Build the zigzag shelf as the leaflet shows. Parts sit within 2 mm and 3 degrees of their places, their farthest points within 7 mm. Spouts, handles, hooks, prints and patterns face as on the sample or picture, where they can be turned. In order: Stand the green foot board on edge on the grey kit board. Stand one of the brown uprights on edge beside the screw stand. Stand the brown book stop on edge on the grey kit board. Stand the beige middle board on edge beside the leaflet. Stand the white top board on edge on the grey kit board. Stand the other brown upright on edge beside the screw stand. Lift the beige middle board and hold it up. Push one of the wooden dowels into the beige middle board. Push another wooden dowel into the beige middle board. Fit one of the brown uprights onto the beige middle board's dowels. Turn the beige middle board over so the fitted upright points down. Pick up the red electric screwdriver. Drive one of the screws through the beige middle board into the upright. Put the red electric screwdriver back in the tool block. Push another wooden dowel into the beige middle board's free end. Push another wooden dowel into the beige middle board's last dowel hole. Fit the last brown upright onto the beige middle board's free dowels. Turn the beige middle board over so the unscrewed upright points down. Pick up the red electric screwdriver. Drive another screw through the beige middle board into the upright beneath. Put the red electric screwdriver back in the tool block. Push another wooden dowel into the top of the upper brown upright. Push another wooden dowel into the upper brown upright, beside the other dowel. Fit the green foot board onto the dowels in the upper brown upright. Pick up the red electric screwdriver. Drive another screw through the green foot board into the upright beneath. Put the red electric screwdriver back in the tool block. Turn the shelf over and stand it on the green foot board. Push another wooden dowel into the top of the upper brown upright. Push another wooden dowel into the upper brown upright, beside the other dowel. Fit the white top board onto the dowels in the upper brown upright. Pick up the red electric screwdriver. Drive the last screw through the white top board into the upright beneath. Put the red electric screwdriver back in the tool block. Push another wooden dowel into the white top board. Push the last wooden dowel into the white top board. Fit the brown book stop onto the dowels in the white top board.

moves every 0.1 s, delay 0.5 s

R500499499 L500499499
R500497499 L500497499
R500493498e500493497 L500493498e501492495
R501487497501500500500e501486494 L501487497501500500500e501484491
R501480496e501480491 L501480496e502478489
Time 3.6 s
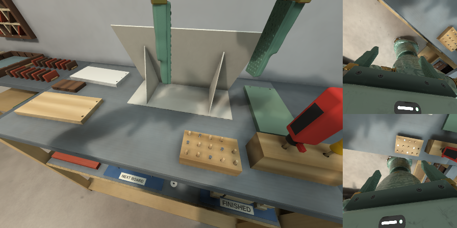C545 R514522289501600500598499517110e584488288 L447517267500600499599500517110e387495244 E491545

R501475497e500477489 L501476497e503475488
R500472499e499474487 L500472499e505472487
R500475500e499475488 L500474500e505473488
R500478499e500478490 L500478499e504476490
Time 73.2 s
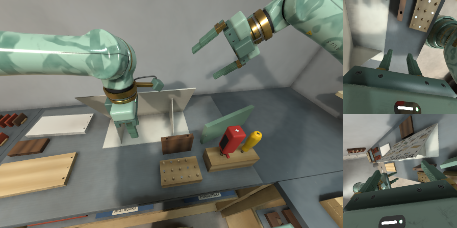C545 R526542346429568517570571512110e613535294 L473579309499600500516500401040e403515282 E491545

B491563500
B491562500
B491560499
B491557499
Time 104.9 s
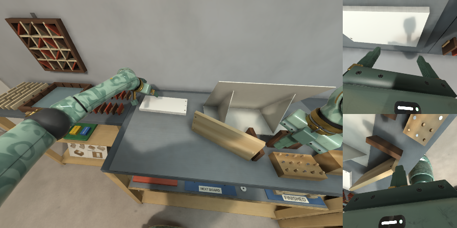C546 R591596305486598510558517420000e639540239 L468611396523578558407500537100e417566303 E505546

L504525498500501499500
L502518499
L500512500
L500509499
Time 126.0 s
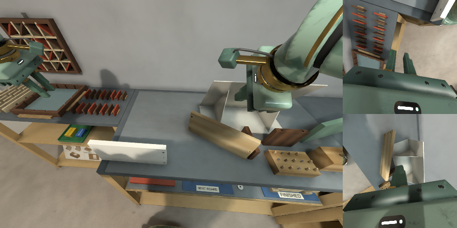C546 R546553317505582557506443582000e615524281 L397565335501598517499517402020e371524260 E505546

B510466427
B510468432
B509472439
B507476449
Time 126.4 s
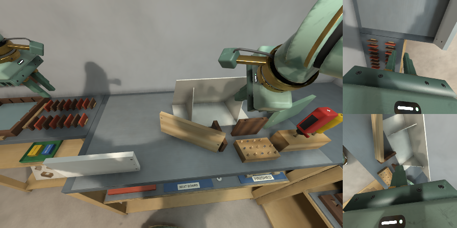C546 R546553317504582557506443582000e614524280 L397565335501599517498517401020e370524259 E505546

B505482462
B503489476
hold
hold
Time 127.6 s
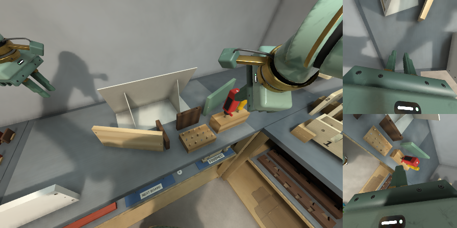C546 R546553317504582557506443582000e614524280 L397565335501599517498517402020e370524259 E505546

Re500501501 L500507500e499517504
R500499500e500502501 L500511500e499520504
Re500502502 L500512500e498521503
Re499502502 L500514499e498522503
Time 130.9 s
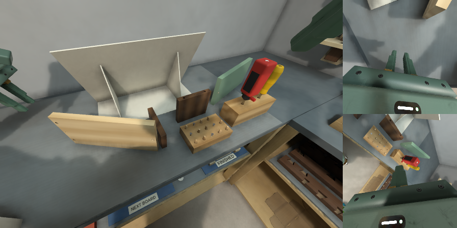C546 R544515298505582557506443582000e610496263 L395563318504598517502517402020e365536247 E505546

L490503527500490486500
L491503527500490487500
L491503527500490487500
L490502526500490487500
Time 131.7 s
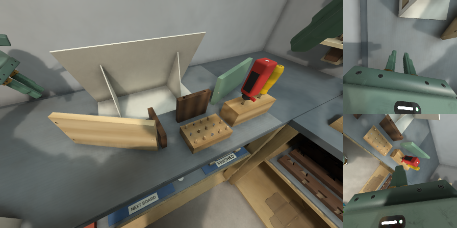C546 R544515298505582557506443582000e610496263 L387567339535591521534509406020e370538259 E505546

L498499505
L500499502500499499500
hold
hold
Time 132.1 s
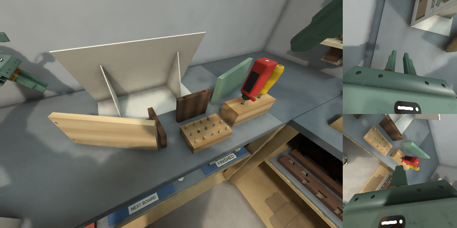C546 R544515298505582557506443582000e610496263 L383568349548584526546501411020e373539267 E505546

hold
hold
Le499493497
hold
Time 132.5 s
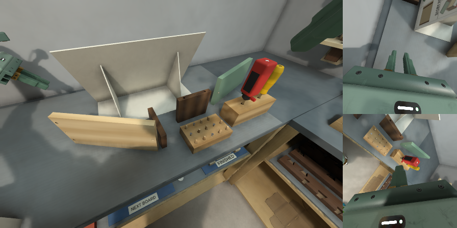C546 R544515298505582557506443582000e610496263 L382568351550582528548500413020e374540268 E505546

Le499490497
Le499489497
Le499487496
hold
Le500490498
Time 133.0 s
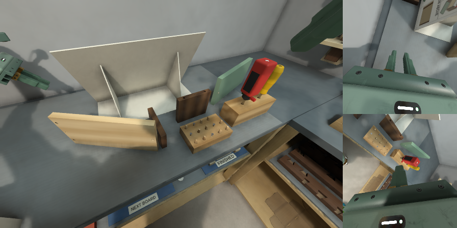C546 R544515298505582557506443582000e610496263 L382569351550582528548500413020e374538267 E505546

hold
Le500494500
hold
hold
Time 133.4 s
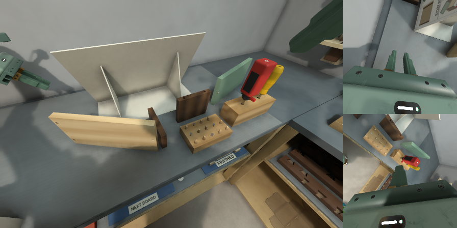C546 R544515298505582557506443582000e610496263 L382568351550582528548500413020e373534266 E505546

hold
L501506500
L502513502
L506518506
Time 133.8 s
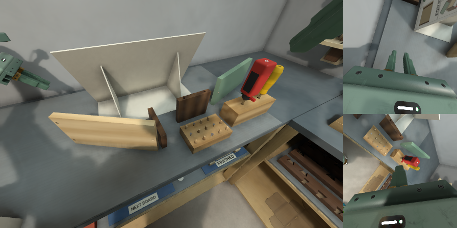C546 R544515298505582557506443582000e610495263 L382568351550582528549500413020e373531266 E505546

L512519509
L519517511
L525513512501500499500
L529508514
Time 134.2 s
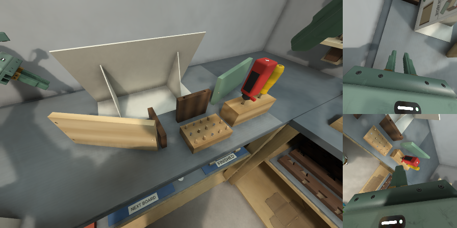C546 R544515298505582557506443582000e610495263 L383571352550582528549500413020e373532266 E505546

L530504514
L531501514
L531500514501500499500
L531499515
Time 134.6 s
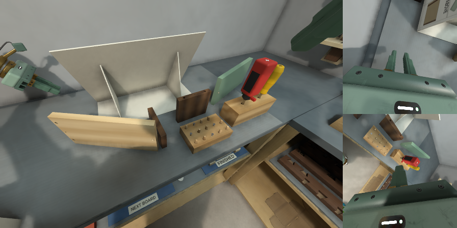C546 R544515298505582557506443582000e610495263 L390578356551582528548500412020e375534269 E505546

L531499515501500499500
L531499514
L531499514500500499500
L531499515501500498500
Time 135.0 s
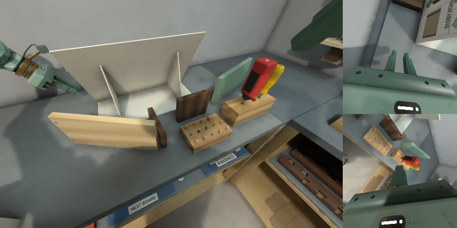C546 R544515298505582557506443582000e610495263 L401580362551581528548500412020e378534274 E505546

L531499515
L531499514
L531499514
L531499514501499499500
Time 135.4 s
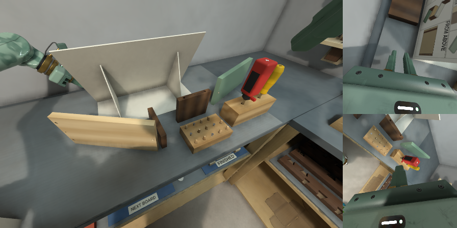C546 R544515298505582557506443582000e610495263 L415580368552580529548500412020e383534280 E505546

L531499514
L529499514501500499500
L525499512
L518499508
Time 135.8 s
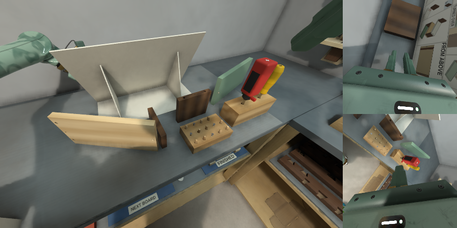C546 R544515298505582557506443582000e610495263 L428580375553579529548500412020e390535287 E505546

L512499505
L506499502500500499500
hold
hold
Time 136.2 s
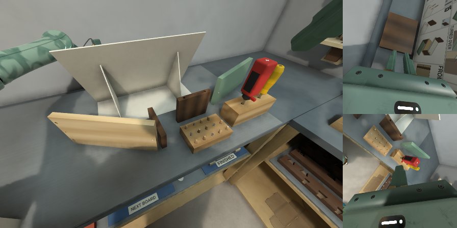C546 R544515298505582557506443582000e610495263 L440580381554579530548500412020e398535293 E505546

hold
hold
hold
hold
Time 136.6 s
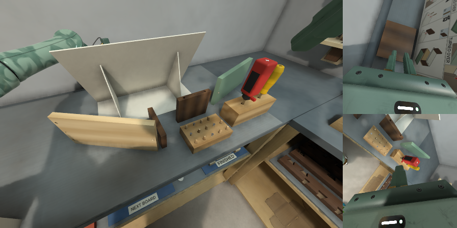C546 R544515298505582557506443582000e610495263 L445580383555578530548500412020e401536295 E505546

L502506500
L504513501501501500500
L504515501
L503513500
L502510500
L501508499
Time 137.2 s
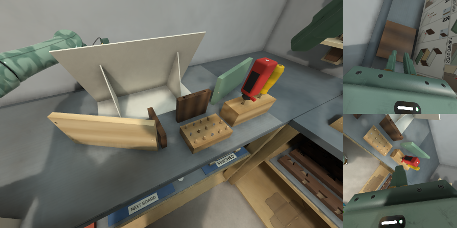C546 R544515298505582557506443582000e610495263 L445581383555578530548500412020e401536295 E505546

L500506499
L500506499
hold
hold
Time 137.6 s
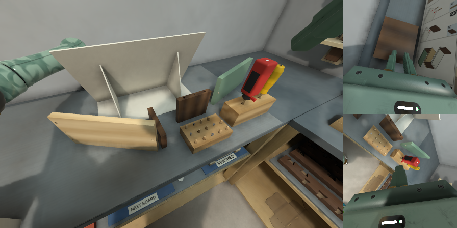C546 R544515298505582557506443582000e610495263 L446587384555578530548500412020e402539296 E505546

L496507498
L492507496
L484507492
L478507489
L473507488499500502500
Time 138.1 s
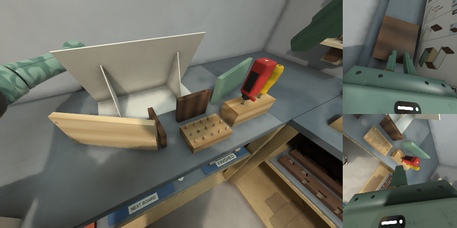C546 R544515298504582557506443582000e610496264 L446587384556577531548500412020e402540296 E505546

L470507487498500503500e484497488
L469507486
L469507485
L469507485
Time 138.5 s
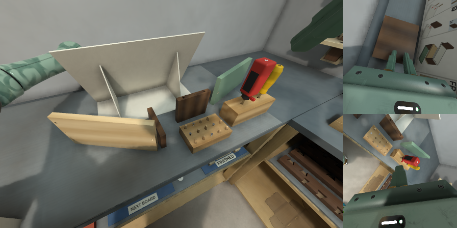C546 R544515298504582557506443582000e610496264 L442587381556577531548500412020e397540293 E505546

L469507485499500503500
L469507485
L469507486
L469507486498500503500
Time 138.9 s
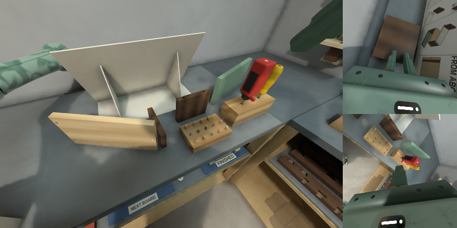C546 R544515298504582557506443582000e610496264 L431587376555577530548500412020e390540288 E505546

L469507486
L469507485
L469507485499500503500e489498487
L469507485e490497488
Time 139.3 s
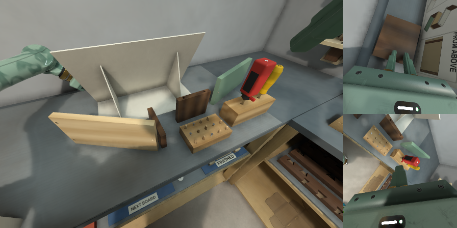C546 R544515298504582557506443582000e610496264 L418587370555578530548500412020e384540282 E505546

L471507486498500503500
L480507491
L490507496
hold
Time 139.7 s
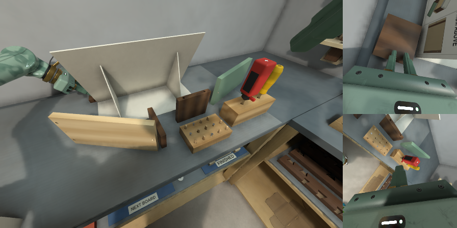C546 R544515298504582557506443582000e610496264 L406587365553579530548500412020e379540276 E505546

L496507498
L494507497
L484507493
L474507488499499502500
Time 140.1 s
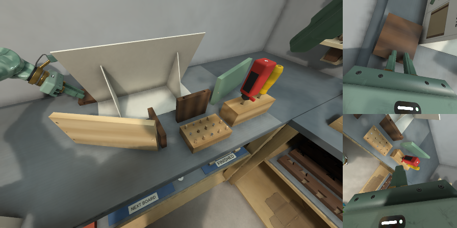C546 R544515298504582557506443582000e610496264 L401587362553580529548500413020e377540273 E505546

L469507485499498503500
L469507485
L471507484499499503500
L475507482498498503500
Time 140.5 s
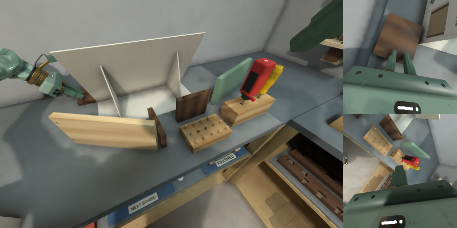C546 R544515298504582557506443582000e610496264 L399587361553580529548500413020e376540273 E505546

L483508478496498506500
L491508474494499510500
L498508471493499512500
L503509469492499512500
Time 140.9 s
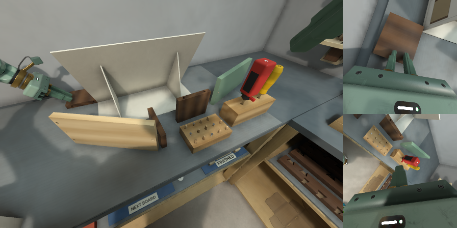C546 R544515298504582557506443582000e610496264 L388587355551581530551501414020e373540267 E505546

L506509468492499511500
L506509468492499511500
L506509469492499511500
L506509470493499510500
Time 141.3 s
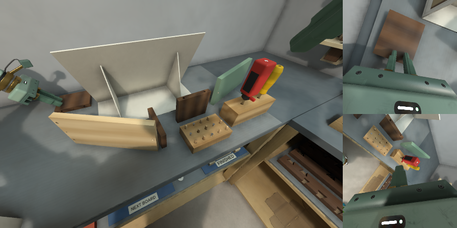C546 R544515298504582557506443582000e610496264 L384587346541587527553501415020e369539259 E505546

L506510472493499510500
L506510474492499510500
L504510479494499507500
L502509486497499503500
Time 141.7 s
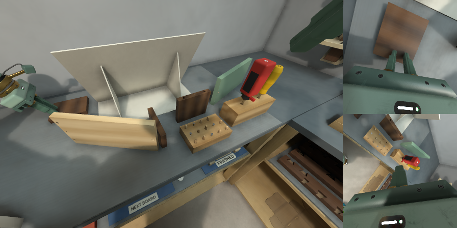C546 R544515298504582557506443582000e610496264 L387588333527595519554501416020e366538251 E505546

L500509491
hold
L499509497499500500500
hold
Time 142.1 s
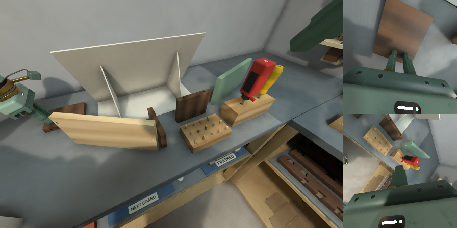C546 R544515298504582557506443582000e610496264 L389588324515598511556501417020e365538247 E505546

hold
L499505497
L500501497
L501493499
L505484502499501502540
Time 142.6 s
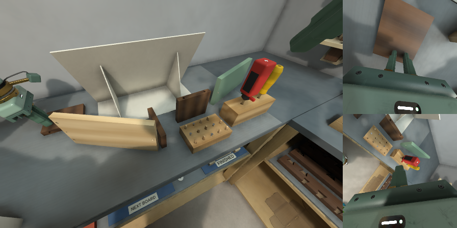C546 R544515298504582557506443582000e610496264 L390588322515598511556501417020e365538245 E505546

L513477509498503504540
L521477515497506506540e509486531
L527481520495507508540e516483541
L529484522495508509532
L525490518496507507500
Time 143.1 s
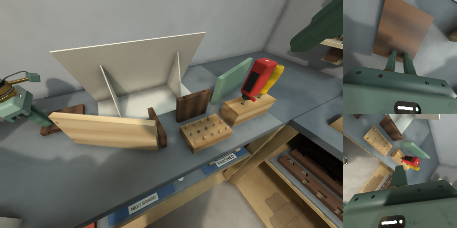C546 R544515298505582557506443582000e610496263 L390586322514599510556500417023e365538246 E505546

L517493512497504504500
L508496505
L502499501500501501500
hold
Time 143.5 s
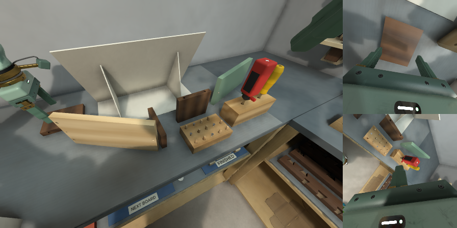C546 R544515298505582557506443582000e610495263 L401576330503600503547501412110e371532262 E505546

hold
hold
hold
hold
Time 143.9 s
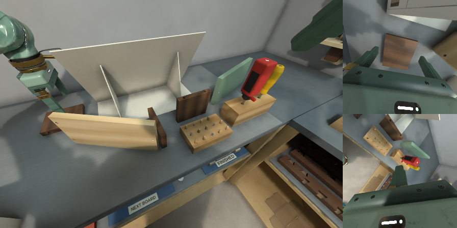C546 R544515298505582557506443582000e610495263 L405574333500600500544500410110e375529268 E505546

L499508500498500498500
L498517500495500497500
L498524501494500497500
L498525501494500497500
L499521500496500498500
L500515498
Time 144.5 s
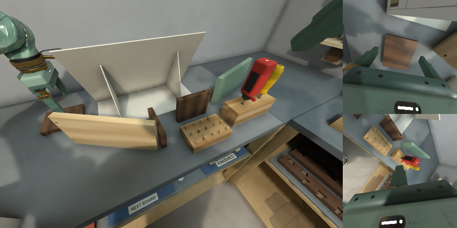C546 R544515298504582557506443582000e610496263 L405576334500600499544499410110e375530268 E505546

L501508497
L502503495
L502502496502499501500
L501503497505499502500
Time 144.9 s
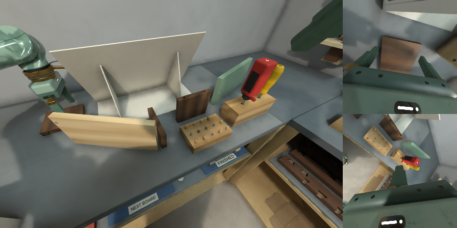C546 R544515298505582557506443582000e610495263 L404586334504599490543489411110e376533271 E505546

L501504498506500503500
L500505499506500503500
L500508500
L500509500502500500500
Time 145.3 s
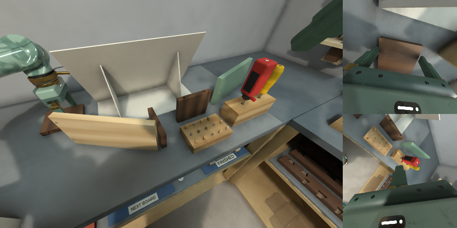C546 R544515298505582557506443582000e610495263 L405588332504600492544491411110e375534269 E505546

hold
hold
hold
hold
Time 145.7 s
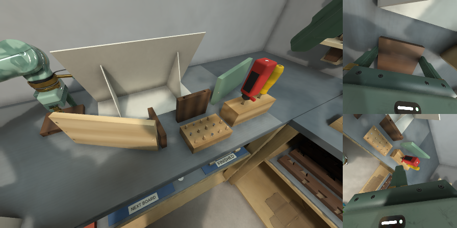C546 R544515298504582557506443582000e610496264 L405590332500600499544499410110e373535267 E505546

L500502500500500501490
L500502500500500501490
L500502500500500500490
hold
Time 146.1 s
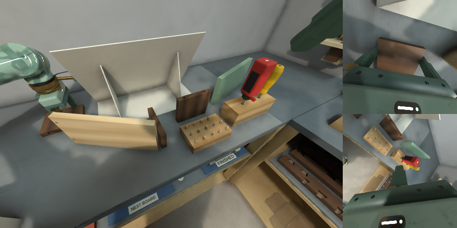C546 R544515298505582557506443582000e610496263 L405591332501600500544499410110e373536266 E505546

hold
L499498500
L499494500
L500488499
L501484499
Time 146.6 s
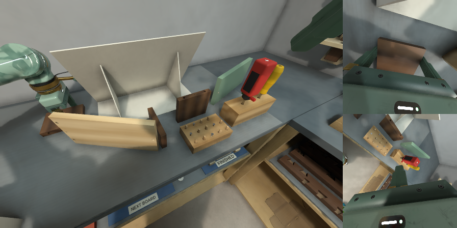C546 R544515298505582557506443582000e610496263 L405591332501600500544500410110e373536267 E505546

R500499499 L500485499
L500489500
L500494500
hold
L500499499
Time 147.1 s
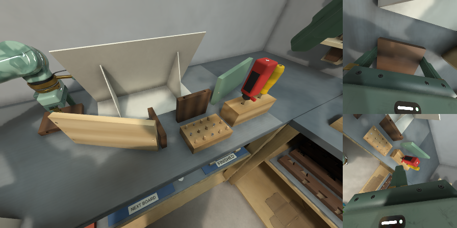C546 R544515298505582557506443582000e610495263 L405588332501600500544500410110e373535266 E505546

hold
hold
R500497498e501495495 L500496499e501496500
R500492498e502488489 L500491499e501493499
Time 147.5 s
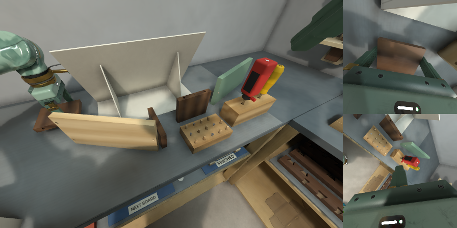C546 R544515298505582557506443582000e610495263 L405585332501600500544499410110e373534266 E505546

R500486497e502482486 L500484499e502490498
R500482497501500501500e502478486 L500480498501500501500e503486498
R500477498e501475485 L500477499e503481497
R501474498e499474486 L500474499e504480498
R501472498e498473487 L500472499e504479498
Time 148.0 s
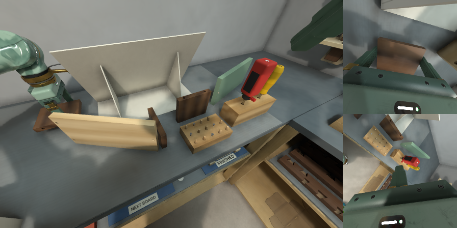C546 R544515298505582557506443582000e610494261 L405584333501600500544499410110e374534267 E505546

R500474499e498474488 L500473499e504478498
R500477499e498476490 L500475499e504478498
R500479499e498478492 L500478500e504480498
R500478499e498478493 L500478500e504480498
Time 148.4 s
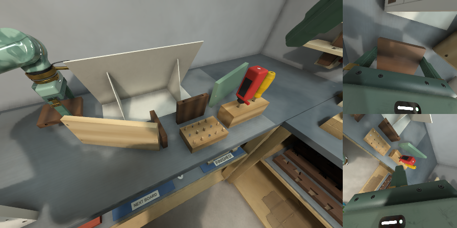C546 R545514303504582558506442581000e611493260 L405584337500600501544501410110e375535271 E505546

R500477499e498478493 L500477500e504479498
R500479499e499479493 L500478499e504479498
R500479499e498479493 L501478499e504479498
R500481500e499480494 L500480500e503481498
